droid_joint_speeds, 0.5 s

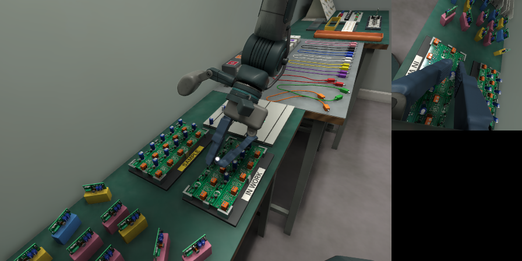R joints -10 57 113 95 38 -8, 516 239 74, 8 64 -76, 94 19 27, 11. Torso joints 316. Base. Camera 285 518 424, 57 -57 -59, -75 -65 -9

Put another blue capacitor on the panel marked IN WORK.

[-0.02, 0.25, 0.08, 0.53, 0.58, 0.21, 1.00, 0.000, 0.000, 0.000, 0.000]
